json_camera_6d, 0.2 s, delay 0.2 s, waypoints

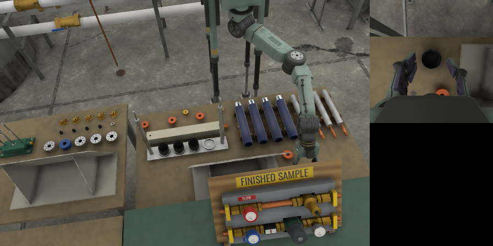R 546 208 1330, 16 83 54, -99 15 5, 70. Base. Camera 2007, -13 -59 -79
{"arm": {"position": [0.546, 0.208, 1.330], "rotation": [0.041, 0.542, -0.839, -0.987, 0.154, 0.051], "gripper": 0.070}, "base": [0.000, 0.000, 0.000]}

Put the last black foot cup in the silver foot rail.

{"arm": {"position": [0.551, 0.229, 1.357], "rotation": [0.041, 0.541, -0.840, -0.987, 0.153, 0.051], "gripper": 0.070}, "base": [0.000, -0.001, 0.000]}
